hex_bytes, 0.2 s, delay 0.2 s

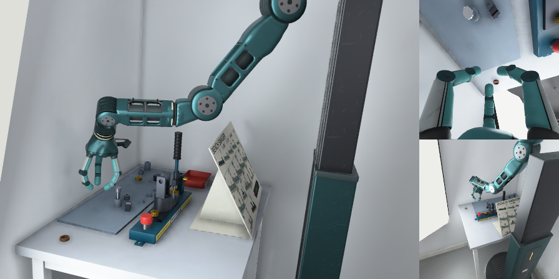R -300 440 1071, -7 99 -8, 35 -5 -93, 36, tips 0 -26 151, 22 13 151, -23 13 151. Base. Camera 563, 2 25 97, 100 -8 0

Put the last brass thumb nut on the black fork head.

9785D58047E885572DDC38007DD80781B81180D7E0814810800800800
